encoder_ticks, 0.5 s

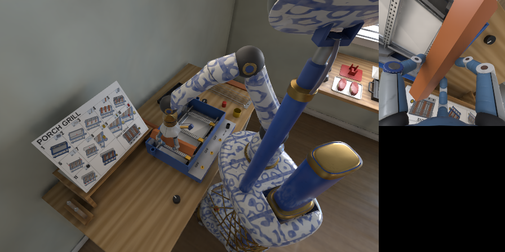R joints -51 25 16 110 -9 45 -63, 247 387 196, 0 1 -100, -70 71 1, 61, tips 0 -44 147, 29 21 145, -28 21 145. Torso joints 579. Base. Camera -313 508 1020, 59 -22 -77, -32 -95 3
1471,2337,2231,3305,1943,2560,1336,61,0,-44,147,29,21,145,-28,21,145,579,0,0,2048

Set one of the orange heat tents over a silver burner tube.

1462,2378,2185,3309,1944,2514,1355,46,0,-30,144,25,13,143,-24,11,143,580,0,0,2048
